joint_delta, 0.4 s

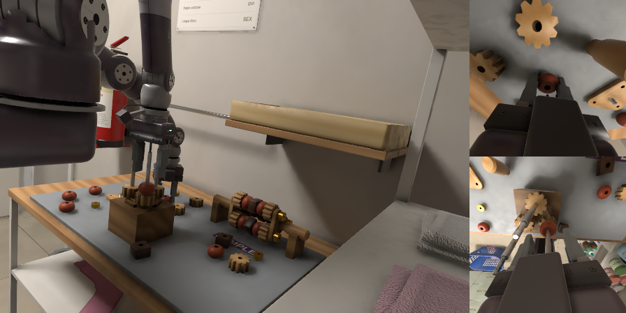R joints -31 29 30 100 1 20 15, 368 -1 197, 0 0 -100, 26 -96 -1, 60. L joints -3 82 22 32 0 44 -119, 578 167 26, 0 0 -100, -85 53 0, 39. Torso joints 868. Base. Camera -109 -621 405, 78 59 -19, 62 -77 14

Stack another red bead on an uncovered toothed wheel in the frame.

R499441475527498556503500 L497375554581500490504499 B500500500
